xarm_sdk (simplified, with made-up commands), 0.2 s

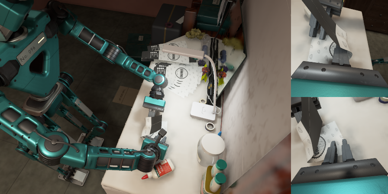R 612 -52 769, 10 77 -63, 99 -13 0, 18. L 544 -6 779, -1 -86 -50, -100 1 1, 0. Camera 668 -468 1588, -18 59 -78, 96 29 0
right.set_servo_cartesian([611.9, -51.7, 769.3, -180.0, -51.1, 82.3])
right.set_gripper_position(162)
left.set_servo_cartesian([544.2, -5.7, 779.3, 179.2, -59.7, -89.9])
left.set_gripper_position(0)

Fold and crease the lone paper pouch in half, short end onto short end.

right.set_servo_cartesian([610.9, -51.7, 753.5, -179.8, -49.7, 81.9])
right.set_gripper_position(163)
left.set_servo_cartesian([534.6, -8.6, 778.3, 178.8, -59.8, -89.5])
